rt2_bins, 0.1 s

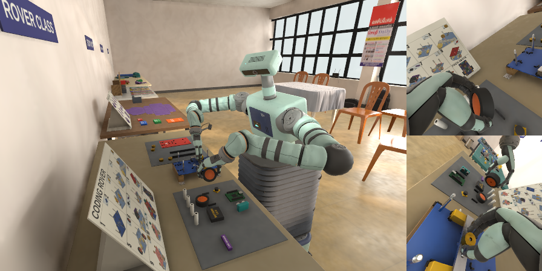R 489 -3 80, 0 -1 -100, 31 95 -1, 24, tips 12 22 104, 20 58 105, 6 58 105. L 522 231 116, -7 -34 -94, -98 20 0, 50, tips 13 -8 105, 20 -71 105, 5 -71 105. Base. Camera 793 921 560, -31 -88 -35, -94 34 -1

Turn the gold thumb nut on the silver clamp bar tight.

0 128 128 128 128 128 171 187 129 131 128 128 128 128 127 128 128 128 128 128 128 128 128 145 128 128 128 128 128 128 128 128 128 128 128 128
